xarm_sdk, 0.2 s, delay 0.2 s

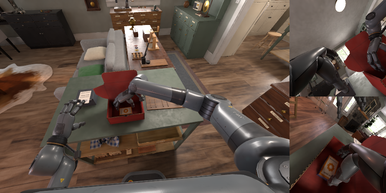R 529 95 75, 1 2 -100, -9 100 2, 83, tips 17 -3 124, 28 96 125, 6 97 124, -17 96 121. L 424 289 192, 82 -12 -56, -56 8 -83, 96, tips 17 13 122, 29 -106 123, 6 -107 125, -18 -107 121. Base. Head -4 50. Camera 127 -5 650, 64 -4 -77, -7 -100 0
right.set_servo_cartesian([529.0, 94.8, 74.7, 178.8, 0.6, -174.8])
right.set_gripper_position(739)
right.move_thumb(17.2, -3.4, 123.8)
right.move_index(28.1, 95.8, 124.6)
right.move_middle(5.6, 97.4, 124.2)
right.move_ring(-17.0, 95.8, 120.9)
left.set_servo_cartesian([424.3, 289.4, 192.0, -124.4, -0.3, -98.2])
left.set_gripper_position(850)
left.move_thumb(16.9, 12.6, 122.0)
left.move_index(29.1, -106.0, 123.5)
left.move_middle(5.6, -106.9, 124.6)
left.move_ring(-18.0, -107.0, 121.0)
base.move(0.0, 0.0, 0.0)
head.move(-4.0, 50.0)

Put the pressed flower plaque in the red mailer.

right.set_servo_cartesian([525.7, 58.3, 115.8, 178.5, 0.7, -182.9])
right.set_gripper_position(675)
right.move_thumb(16.8, 1.4, 123.8)
right.move_index(27.8, 90.5, 124.6)
right.move_middle(5.6, 93.2, 124.3)
right.move_ring(-16.9, 91.0, 120.9)
left.set_servo_cartesian([424.1, 289.2, 192.1, -124.4, -0.3, -98.2])
left.move_thumb(16.8, 12.6, 122.0)
base.move(-0.1, 0.0, 0.0)
